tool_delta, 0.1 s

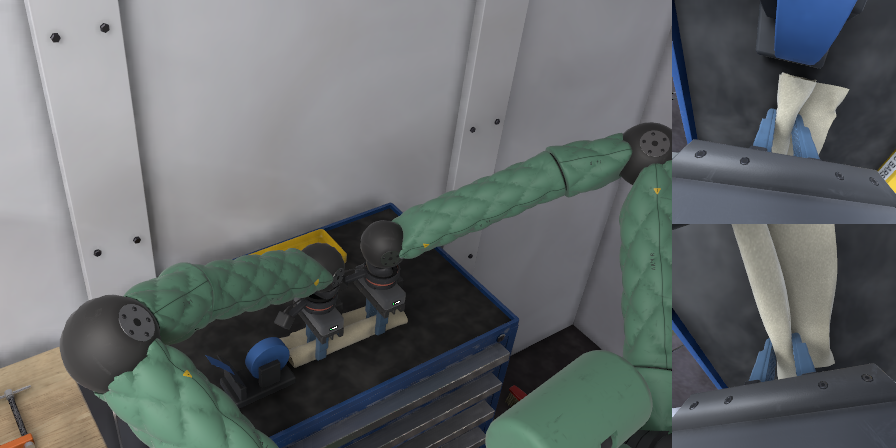R 128 1129 1098, 0 100 0, -51 0 86, 23. L 11 1128 1027, 0 100 0, -51 0 86, 23. Base. Camera 1148, 3 62 78, 100 -4 0

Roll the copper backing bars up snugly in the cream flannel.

R500498503500500500515 L500498503500500500515 B500500500
